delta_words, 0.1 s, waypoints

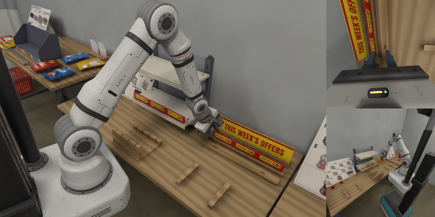R 229 673 846, 44 86 26, -59 50 -63, 31. Base. Camera 810, 0 54 84, 100 0 0

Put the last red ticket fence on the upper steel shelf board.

R right 58 down 15 near 1 tipnear 5 ccw 1 tipleft 9 B501500500
